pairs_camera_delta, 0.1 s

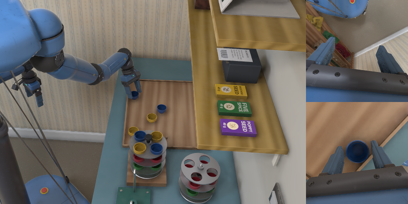R -100 -48 1891, 22 87 45, -65 48 -60, 61. L -603 -15 1781, -4 75 66, -70 -49 52, 94. Base. Camera 2085, 5 -76 -65

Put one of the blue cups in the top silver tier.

R: position x=+0 y=+0 z=+0 grip=-18 | L: position x=+0 y=+0 z=+0
